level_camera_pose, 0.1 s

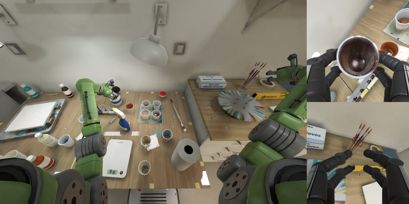R 700 330 513, 36 50 79, 88 -47 -10, 22, tips 18 -19 146, 18 19 146, -18 19 146, -18 -19 146. L -289 526 572, 25 74 62, 59 39 -71, 46, tips 18 31 146, 18 -31 147, -18 -28 146, -18 28 147. Base. Head 0 48. Camera 751, 0 75 67, 100 0 0
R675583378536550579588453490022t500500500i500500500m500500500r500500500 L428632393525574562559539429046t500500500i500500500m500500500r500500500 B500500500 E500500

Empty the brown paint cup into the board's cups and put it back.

R675582378536550579588453490021 L414631390519570569578532446031t500495499i500508499m500505499r500495499
